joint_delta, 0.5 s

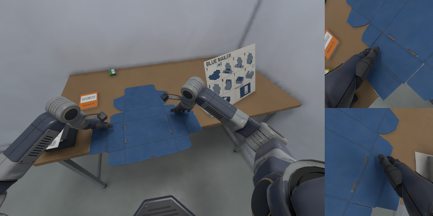R joints 39 60 -72 96 50 -100 50, 469 -158 833, -41 4 -91, 90 -9 -42, 30, tips 56 104 74, 27 144 96, 4 154 100, -17 145 97, -40 121 88. L joints 59 61 -78 105 57 -96 29, 425 237 833, -41 7 -91, -90 14 41, 31, tips 56 -104 75, 27 -144 97, 4 -156 100, -18 -145 97, -39 -120 88. Torso joints 500. Base. Head -8 48. Camera 111 -11 1359, 66 -10 -74, -14 -99 0

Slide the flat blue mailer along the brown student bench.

R487519522507517473509498t500500500i500501500m500496505r500500500l499502497 L485522533494533475496498t500500500i500500500m501505506r500500501l499498496 E501500
